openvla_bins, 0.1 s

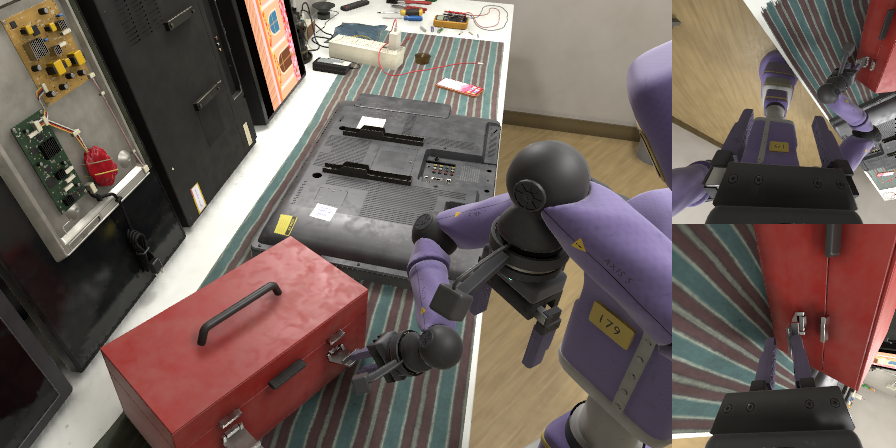R 44 233 957, -61 30 73, -49 -87 -5, 18. L 170 104 571, -1 78 62, -49 -54 68, 68. Camera 890, 1 -78 -62

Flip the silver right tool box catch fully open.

129 134 131 136 120 135 66 128 128 128 128 128 128 255
